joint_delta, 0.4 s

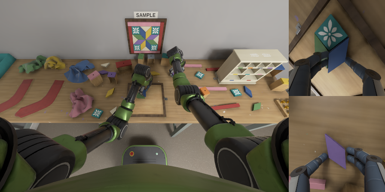R joints -2 47 45 -39 -85 -99, 738 -269 18, -1 0 -100, -21 98 0, 47, tips 0 -32 145, 12 32 147, -12 32 147. L joints -24 22 91 9 -89 161, 554 3 31, -18 18 -97, 68 -69 -26, 38, tips 0 28 145, 12 -27 147, -12 -27 146. Torso joints 598. Base. Head 0 60. Camera 102 -1 747, 50 0 -87, 0 -100 0

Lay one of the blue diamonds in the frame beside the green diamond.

R500500500500500500488t500505500i500492500m500492500 L499500500500500500509t500505500i500496500m500496500 B500500500 E501500
